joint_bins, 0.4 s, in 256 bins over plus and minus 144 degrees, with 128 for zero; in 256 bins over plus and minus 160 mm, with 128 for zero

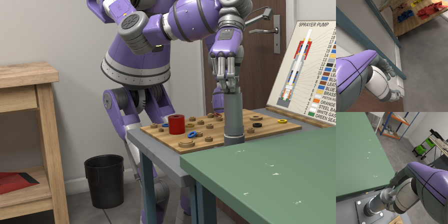R joints 87 21 -46 69 14 -106 85, 648 -247 940, 1 1 -100, 43 -90 0, 27, tips 13 25 124, 23 68 125, 6 67 125, -10 42 57. L joints 17 30 -59 47 -91 -26 152, 197 276 435, 0 0 -100, -100 1 0, 34, tips 15 -22 124, 21 -72 125, 4 -71 126, -12 -72 122. Torso joints 431. Base. Camera 1365 -990 1121, -78 59 -22, 62 78 -7

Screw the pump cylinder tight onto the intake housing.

134 118 131 107 123 124 142 32 128 128 128 128 128 128 128 128 128 128 128 128 128 128 128 128 128 128 128 91 128 128 128 128 128 128 128 128 128 128 128 128 128 128 128 128
